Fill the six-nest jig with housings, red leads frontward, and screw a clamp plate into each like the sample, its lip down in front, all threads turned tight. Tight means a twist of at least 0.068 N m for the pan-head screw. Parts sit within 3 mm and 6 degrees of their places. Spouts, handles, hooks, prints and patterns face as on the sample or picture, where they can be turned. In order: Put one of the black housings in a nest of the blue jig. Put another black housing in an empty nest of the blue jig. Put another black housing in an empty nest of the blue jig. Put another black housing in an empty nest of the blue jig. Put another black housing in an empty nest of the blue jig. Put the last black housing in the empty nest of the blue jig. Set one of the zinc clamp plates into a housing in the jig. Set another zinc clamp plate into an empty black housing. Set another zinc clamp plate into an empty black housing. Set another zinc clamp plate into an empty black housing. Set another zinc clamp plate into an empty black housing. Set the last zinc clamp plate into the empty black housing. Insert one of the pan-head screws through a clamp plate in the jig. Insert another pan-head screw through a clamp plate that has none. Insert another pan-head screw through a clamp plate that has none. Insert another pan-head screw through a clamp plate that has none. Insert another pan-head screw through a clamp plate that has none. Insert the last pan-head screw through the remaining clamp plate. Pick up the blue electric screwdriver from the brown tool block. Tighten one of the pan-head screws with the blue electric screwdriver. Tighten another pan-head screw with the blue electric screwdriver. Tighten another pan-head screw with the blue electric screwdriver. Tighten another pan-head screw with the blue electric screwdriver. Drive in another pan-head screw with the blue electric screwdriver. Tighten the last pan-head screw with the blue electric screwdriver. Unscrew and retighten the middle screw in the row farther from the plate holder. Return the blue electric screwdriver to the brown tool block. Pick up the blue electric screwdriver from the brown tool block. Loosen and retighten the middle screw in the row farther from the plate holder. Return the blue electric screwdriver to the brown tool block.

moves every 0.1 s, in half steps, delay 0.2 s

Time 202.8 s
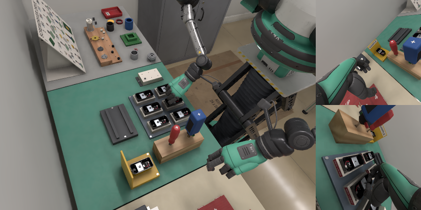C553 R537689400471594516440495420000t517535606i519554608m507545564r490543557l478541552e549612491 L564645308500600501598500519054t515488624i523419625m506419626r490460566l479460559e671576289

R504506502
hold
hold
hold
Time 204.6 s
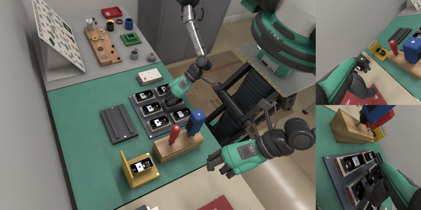C553 R537689400471594516440495420006t517532606i518562608m507544574r490541563l478540557e549613490 L564645308500600501598500519054t515488624i523419625m506419626r490460566l479460559e671576289

R467482540
R450494558504500502500r500499501l501500501
R436504571505502503500
R427506580505502503500r500499501
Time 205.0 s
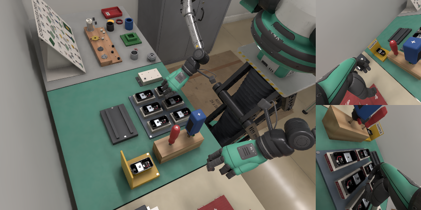C553 R531684405470594517440495420006t517532606i518562608m507544574r490541565l478540558e548607495 L564645308500600501598500519054t515488624i523419625m506419626r490460566l479460559e671576289

R426506584505500503500l500499501
R428506583505500503500
R435506573505500503500
R447508559505500504500
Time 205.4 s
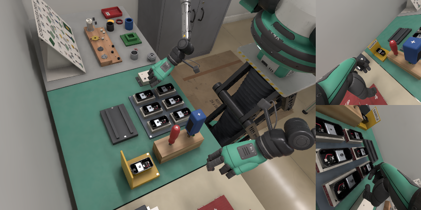C553 R515685422469593521440498420006t517532606i518562608m507544574r490540566l479539559e553599506 L564645308500600501598500519054t515488624i523419625m506419626r490460566l479460559e671576289

R465512539e492496494
R486520520
R498520508
R504514502
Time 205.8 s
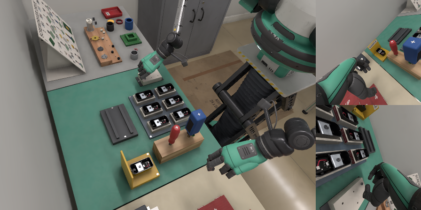C553 R505687433467591523439498420006t517532606i518562608m507544574r490540566l478539560e556594511 L564645308500600501598500519054t515488624i523419625m506419626r490460566l479460559e671576289

hold
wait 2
R504502502
hold
hold
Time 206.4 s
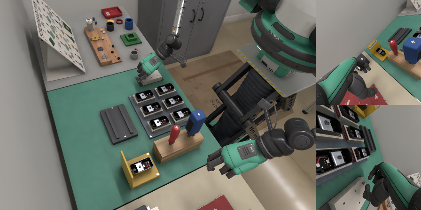C553 R505689433467591523439498420006t517532606i518562608m507544574r490540566l478539560e555595510 L564645308500600501598500519054t515488624i523419625m506419626r490460566l479460559e671576289

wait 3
R504510502503500499500
R504518502
R504522502
R504518502
hold
R504504502
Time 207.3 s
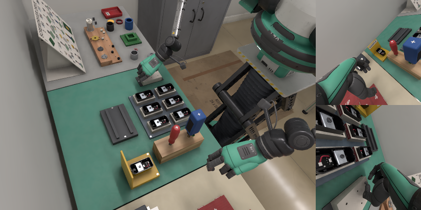C553 R505692433467591525439500420006t517532606i518562608m507544574r490540566l478539560e555596509 L564645308500600501598500519054t515488624i523419625m506419626r490460566l479460559e671576289

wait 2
Rt500503500i500497500
Rt500505500i500495500
hold
Ri500495500
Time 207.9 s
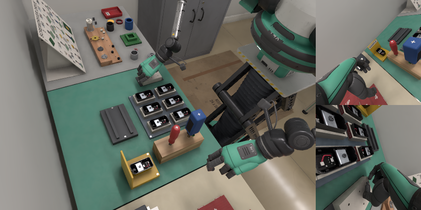C553 R505693433467591524440500420005t517532606i518561608m507544574r490540566l478539560e554597509 L564645308500600501598500519054t515488624i523419625m506419626r490460566l479460559e671576289

Ri500495500
Rt500501500i500497500
Rt501499499i501498499
Rt501501497i501497497m500500497r500500497l501501498
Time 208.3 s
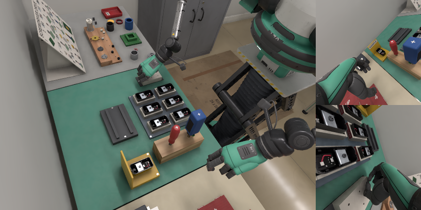C553 R505693433467591524440500420000t517536607i518556608m507544574r490540566l478539560e554597509 L564645308500600501598500519054t515488624i523419625m506419626r490460566l479460559e671576289

hold
Rt500504498i500496498m500500497l501500497
Rt500505499i500496499m500500497r500500497l500500498
Rm500500497l500500498
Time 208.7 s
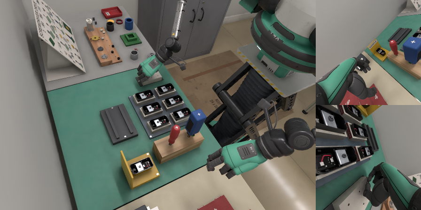C553 R505693433467591524439500420000t518535605i519555607m507544572r490540564l479539558e554597509 L564645308500600501598500519054t515488624i523419625m506419626r490460566l479460559e671576289

Ri501495498m500500497r500500497l500500498
Rm500500497r500500497l501501498
R504496502
R504490502m500500497r500501497l500501498
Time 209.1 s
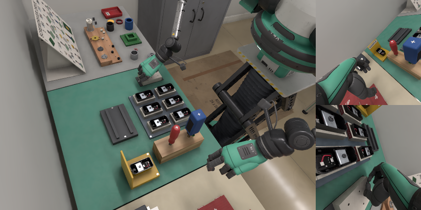C553 R505693433467591524439500420000t517536606i519555608m507544568r490540561l479539555e554597509 L564645308500600501598500519054t515488624i523419625m506419626r490460566l479460559e671576289

R502486501t501503498i501497498m500500497l500500498
R504482500t500502499i500498499m500500499r499502499l500501499
R510478494m500500501r499501501l500500501
R518474482m500500503r499501502
